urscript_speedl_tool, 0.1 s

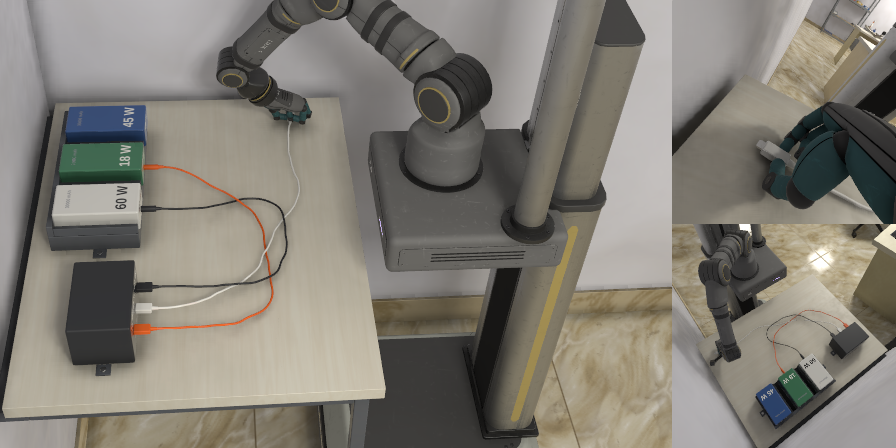R -32 1281 1605, 3 95 30, 100 0 -9, 3, tips 15 26 90, 16 48 91, 6 37 58. Base. Camera 1281, 3 70 71, 100 -5 0

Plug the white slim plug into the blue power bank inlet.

speedl(in_tool([0.014, -0.044, -0.090, 0.11, 0.00, -0.35]), a=5)
rq_move(255)
set_thumb([0.000, -0.030, 0.012])
set_index([-0.007, 0.031, 0.011])
set_middle([0.000, 0.001, -0.017])
set_base([0.000, 0.000, 0.00])
